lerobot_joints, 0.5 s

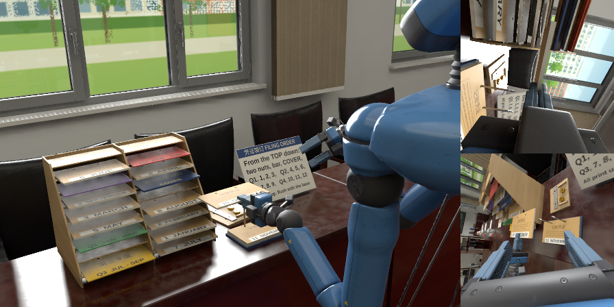R joints 4 32 121 50 -105 -150, 589 -87 1031, 49 70 -51, 25 -68 -69, 94. L joints -8 -2 124 -15 -33 103, 615 174 933, 100 1 -1, 1 0 100, 5. Torso joints 501. Base. Camera -483 953 1509, 79 -53 -30, -57 -82 -3
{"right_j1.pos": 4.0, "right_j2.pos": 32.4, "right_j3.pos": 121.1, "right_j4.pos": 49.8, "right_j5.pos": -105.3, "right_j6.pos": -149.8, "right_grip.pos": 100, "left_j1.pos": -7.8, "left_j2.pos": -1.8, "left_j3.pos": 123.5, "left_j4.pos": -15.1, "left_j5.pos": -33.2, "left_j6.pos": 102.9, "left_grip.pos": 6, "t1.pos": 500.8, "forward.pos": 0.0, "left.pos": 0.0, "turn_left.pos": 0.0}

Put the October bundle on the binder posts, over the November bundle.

{"right_j1.pos": 4.0, "right_j2.pos": 32.4, "right_j3.pos": 121.1, "right_j4.pos": 49.9, "right_j5.pos": -105.3, "right_j6.pos": -149.8, "right_grip.pos": 100, "left_j1.pos": -24.6, "left_j2.pos": -0.9, "left_j3.pos": 117.1, "left_j4.pos": -44.9, "left_j5.pos": -35.1, "left_j6.pos": 129.6, "left_grip.pos": 0, "t1.pos": 500.9, "forward.pos": 0.0, "left.pos": -0.1, "turn_left.pos": 0.0}
